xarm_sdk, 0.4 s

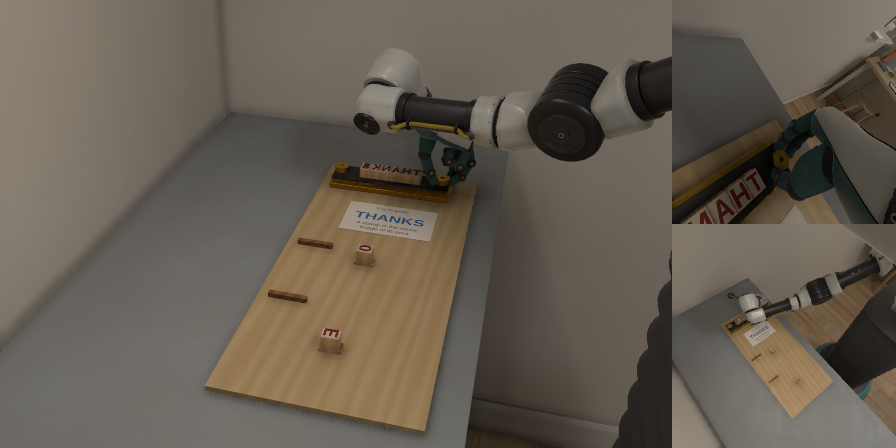R 429 -545 44, 0 0 -100, -87 -49 0, 18, tips 13 31 124, 23 64 125, 6 63 124, -10 42 56, -22 42 51. Base. Camera 335 596 654, 20 -82 -53, -97 -25 1
arm.set_servo_cartesian([428.6, -544.9, 43.8, 180.0, 0.2, -60.8])
arm.set_gripper_position(155)
arm.move_thumb(13.1, 31.2, 123.5)
arm.move_index(23.3, 64.3, 125.3)
arm.move_middle(5.6, 63.2, 124.1)
arm.move_ring(-9.7, 41.6, 56.3)
arm.move_little(-21.9, 41.9, 51.1)
base.move(0.0, 0.0, 0.0)

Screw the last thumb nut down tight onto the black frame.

arm.set_servo_cartesian([428.2, -544.7, 43.5, 180.0, 0.3, -60.9])
arm.set_gripper_position(26)
arm.move_thumb(18.4, 40.5, 120.9)
arm.move_index(22.4, 57.7, 123.3)
arm.move_middle(6.0, 60.3, 123.1)
arm.move_ring(-10.2, 42.9, 55.6)
arm.move_little(-21.6, 41.9, 50.9)
base.move(-0.1, -0.2, 0.0)
